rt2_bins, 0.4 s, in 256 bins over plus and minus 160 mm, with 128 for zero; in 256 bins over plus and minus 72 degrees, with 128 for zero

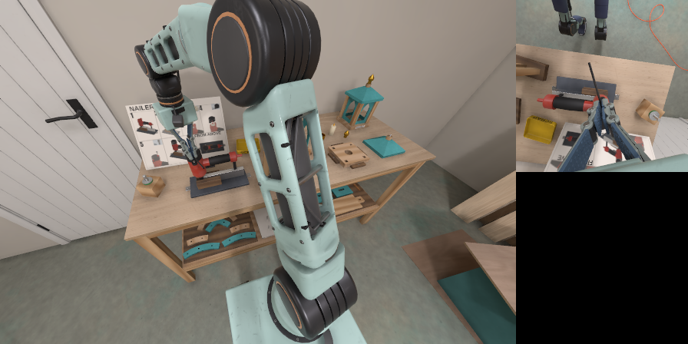R 510 198 225, 0 0 -100, -39 92 0, 3. Base. Camera -4 111 616, 66 -20 -72, -30 -96 0

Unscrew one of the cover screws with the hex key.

0 130 126 128 129 128 217 255 128 128 128
